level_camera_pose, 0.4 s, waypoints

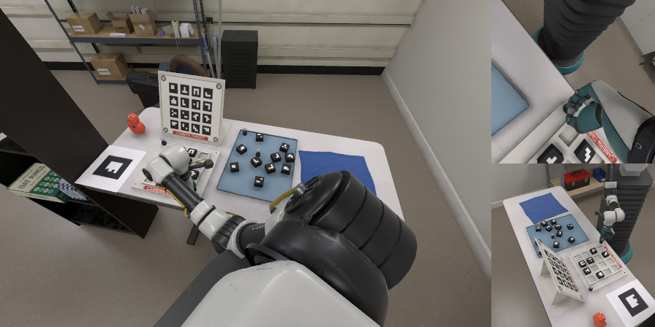R -202 681 390, -1 88 47, 3 47 -88, 9, tips 15 35 123, 24 58 125, 6 59 125, -10 40 64, -21 39 58. Base. Head -50 51. Camera 732, 0 78 62, 100 0 0
R449670347499588547503547412009t500500500i500500500m500500500r500500500l500500500 B500500500 E500500

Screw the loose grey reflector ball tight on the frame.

R449670348536588530432547444000t502515495i498491497m499492497r500500496l501500497
